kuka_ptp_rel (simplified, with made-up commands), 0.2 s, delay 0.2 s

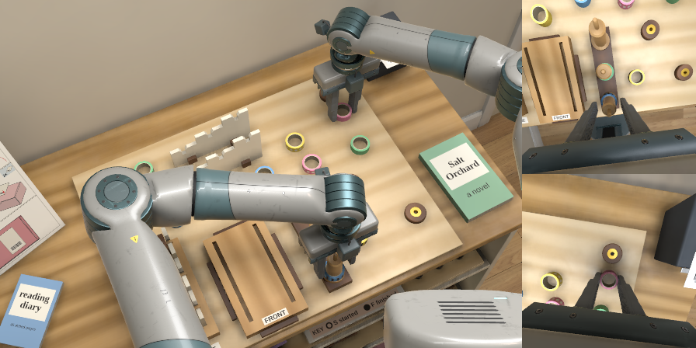R joints 83 34 -91 73 -94 83 -141, 725 -267 29, 0 0 -100, 0 -100 0, 39. L joints 93 5 -100 120 87 -80 115, 398 -70 76, 1 0 -100, 0 -100 0, 54. Torso joints 666. Base. Camera -10 209 1279, 47 -17 -87, -42 -90 -5

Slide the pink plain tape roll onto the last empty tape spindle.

R: PTP_REL {A1 0.95, A2 0.07, A3 -0.46, A4 0.38, A5 0.69, A6 0.34, A7 0.26}
R: GRIP(36.1)
L: PTP_REL {A1 2.50, A2 3.66, A3 2.57, A4 -1.03, A5 3.94, A6 -1.97, A7 -4.69}
